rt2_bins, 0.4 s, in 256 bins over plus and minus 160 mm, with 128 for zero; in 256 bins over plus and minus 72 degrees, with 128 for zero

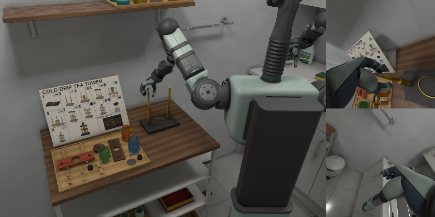R 419 -238 427, 0 0 -100, 100 0 0, 81, tips 13 -10 103, 18 89 104, 3 90 105, -11 90 102. L 465 449 218, 0 1 -100, -34 -94 -1, 34, tips 13 -15 105, 20 -62 106, 5 -62 105, -8 -34 55. Base. Camera -768 360 879, 85 1 -52, 1 -100 0

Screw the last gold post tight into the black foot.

0 127 128 128 128 128 128 0 128 128 128 128 128 128 128 128 128 128 128 128 127 128 122 124 95 170 146 128 128 128 128 128 128 128 128 128 128 128 128 128 128 128
